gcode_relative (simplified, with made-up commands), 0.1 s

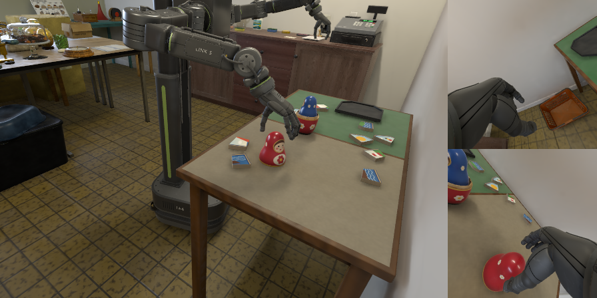R 456 -509 892, 1 0 -100, 100 -4 1, 71, tips 13 -1 104, 18 82 106, 3 82 105, -11 81 102, -22 77 91. L 551 382 1042, 0 0 -100, -100 -1 0, 26, tips 13 -13 105, 12 -66 105, 5 -36 62, -8 -34 55, -18 -33 50. Base. Camera 488 -1166 1205, -23 83 -51, 95 29 5

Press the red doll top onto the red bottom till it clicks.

T1 G91 G1 X-0.2 Y-0.4 Z-2.1 A0.1 B0.2 C0.0 S68.2
T1 M100 (middle) 1.0 3.1 0.0
T2 G91 G1 X0.0 Y0.0 Z0.0 A0.0 B0.0 C0.0 S25.1
